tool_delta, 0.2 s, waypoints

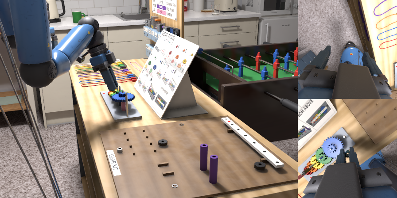R -141 391 1253, 34 94 -9, -25 0 -97, 15. L -516 370 1759, 0 100 0, 95 0 -32, 94. Base. Camera 524, -1 34 94, 100 3 0

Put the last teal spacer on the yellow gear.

R487448494505499489485 L500500500 B500500500
